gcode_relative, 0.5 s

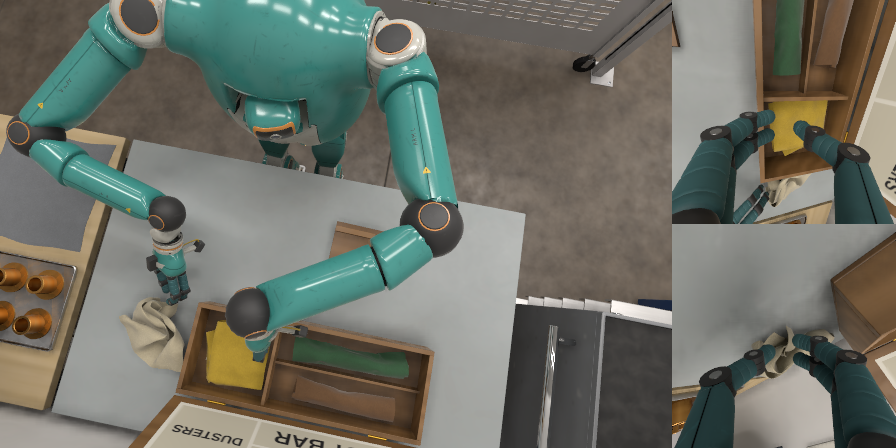R 550 -176 900, 71 -9 -70, 44 83 34, 18, tips 0 -18 146, 12 17 147, -12 17 147. L 582 90 1007, 25 0 -97, 97 -1 25, 20, tips 0 19 145, 12 -18 147, -12 -18 147. Base. Camera 462 205 1804, -16 -3 -99, -20 98 0

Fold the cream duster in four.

T1 G91 G1 X3.1 Y5.2 Z-12.1 A-6.4 B-5.2 C2.4 S18.2
T2 G91 G1 X0.0 Y0.0 Z0.0 A0.0 B0.0 C0.0 S19.5
